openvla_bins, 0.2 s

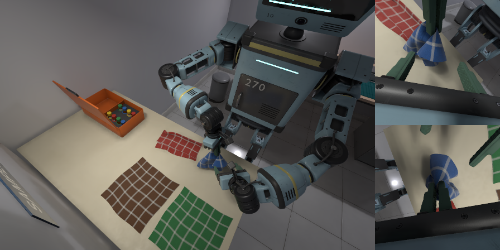R 139 128 801, 21 75 63, -60 61 -52, 7. L 171 189 757, -10 -23 97, 99 -14 7, 84. Base. Camera 831, 6 -67 -74

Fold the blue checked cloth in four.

128 128 128 128 128 128 15 127 129 129 131 131 132 194 128 128 128
